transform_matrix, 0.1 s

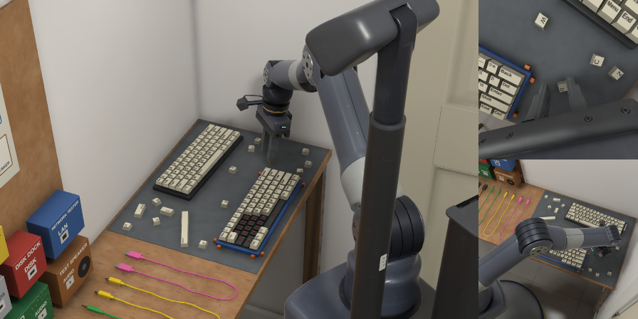R 634 -122 38, 2 14 -99, 98 -19 -1, 28. Base. Camera -745 835 1252, 68 -43 -59, -54 -84 -2
matrix: 0.187 0.982 0.021 0.634 0.973 -0.188 0.137 -0.122 0.139 -0.006 -0.990 0.038; gripper: 0.028
base: 0.000 0.000 0.000

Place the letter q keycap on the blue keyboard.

matrix: 0.191 0.981 0.028 0.638 0.972 -0.193 0.132 -0.124 0.135 0.002 -0.991 0.031
